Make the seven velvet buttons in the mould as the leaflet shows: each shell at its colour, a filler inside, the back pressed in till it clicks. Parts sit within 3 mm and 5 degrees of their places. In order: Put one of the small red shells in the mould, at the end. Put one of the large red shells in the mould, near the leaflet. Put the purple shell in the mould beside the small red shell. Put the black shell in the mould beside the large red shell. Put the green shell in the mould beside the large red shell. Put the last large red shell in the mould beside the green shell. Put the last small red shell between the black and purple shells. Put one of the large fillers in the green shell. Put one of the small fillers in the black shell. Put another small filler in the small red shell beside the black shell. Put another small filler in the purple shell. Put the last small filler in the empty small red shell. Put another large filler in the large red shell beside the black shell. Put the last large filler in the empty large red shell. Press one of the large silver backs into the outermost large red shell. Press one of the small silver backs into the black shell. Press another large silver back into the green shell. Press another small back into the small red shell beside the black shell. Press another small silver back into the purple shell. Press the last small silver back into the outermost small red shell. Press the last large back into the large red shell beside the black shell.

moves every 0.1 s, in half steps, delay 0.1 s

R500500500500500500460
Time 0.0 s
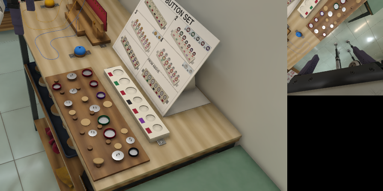C542 R428619438500600499502499400110e423597356

R503512504500504500460
R506528511500512500460
R510552520500516500460
R515576532500518500460e537528511
R518590537500518500465e546534515
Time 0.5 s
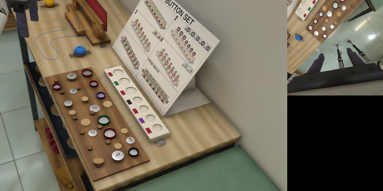C542 R430630442500600499491499400070e426599358

R518596539502516500500e549542518
R518594535502516500500e547544521
R518596535502518500500e543542522
R518596535502518500500e548552525
R515596534500516500500e544548526
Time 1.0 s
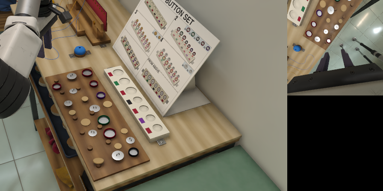C542 R434656452500600499475499403038e439611364

R514598530500516500500e534538524
R514598528502518498500e525528521
R513590522502518498500
R510578516502516500500
R506560509502514500500
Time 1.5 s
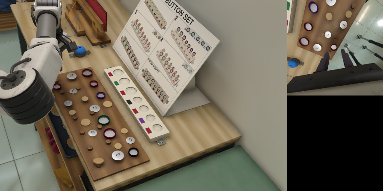C542 R437682459500600500460499408038e447619370

R503540504500512500500
R500522502500508500500
hold
hold
hold
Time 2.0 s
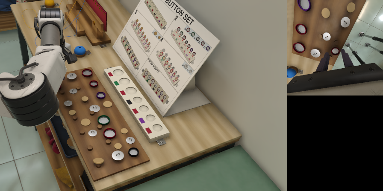C542 R437688460500600500455500411038e448621371

hold
R498510500
R496522501
R496524501
R498520500
R500512500
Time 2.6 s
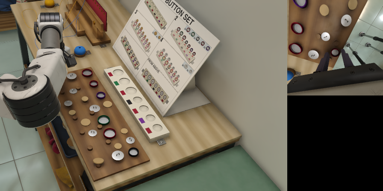C542 R437692460500600500455500411038e448623371

hold
hold
R500500500500500500482
hold
hold
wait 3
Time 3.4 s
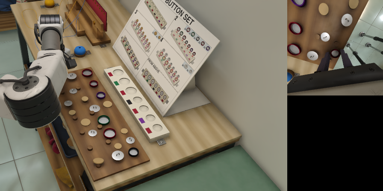C542 R437693460500600500455500411030e449623371

R500496500
R500480500500502500500
R505462497500504500500
R535456482500510500500
R567460468500516500500
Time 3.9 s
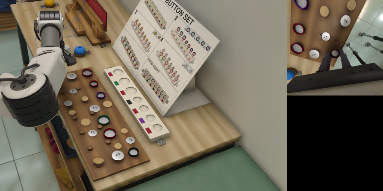C542 R438687459500600500453500412029e446621369

R589476457500518500500
R599492453500518498500
R600498451500518498500
R600500451500518500500
R600500453500518498500
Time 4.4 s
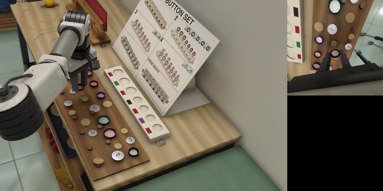C542 R463683447499600500438500421029e441623359

R600500451500518498500
R600500451500518498500
R600500453500518498500
R600500453500518498500
R600498453500518498500
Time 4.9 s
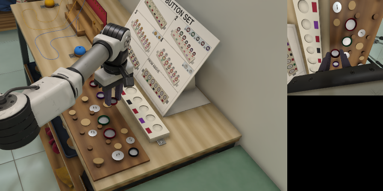C542 R491683434499600500426500433029e442626359

R600500453500518498500
R597500455500518498500
R586502462500518498500
R569504467500518498500
R547506478500516498500
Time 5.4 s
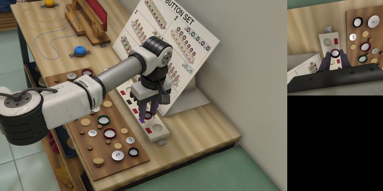C542 R516683422499600500415500447029e447628365

R528510488500512498500
R513508495
R504502501500502500500
R500498502
hold
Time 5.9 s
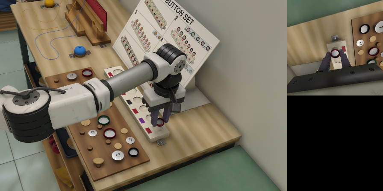C542 R521685420500600500411500453029e448629367

hold
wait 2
R499520504
R497540507
R497536505
R498520500500500500510
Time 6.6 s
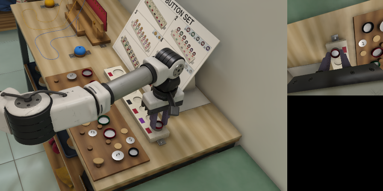C542 R521690421500600500412500453029e448632366

R500508498500500500507
hold
hold
hold
hold
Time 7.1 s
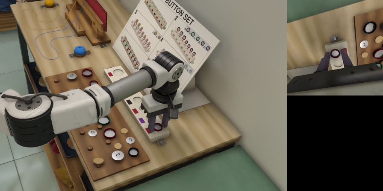C542 R521692420500600500412500453036e448632366

R500496502
R500480502
R494464499
R466466493
R436476485500500500510
R423486481
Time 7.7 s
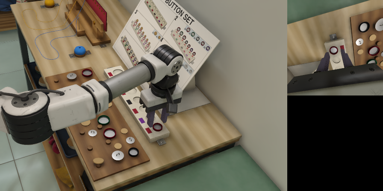C542 R516685420500600500412500453036e444628361

R419496482
R417500483
R416502481
R421506482
R432512486
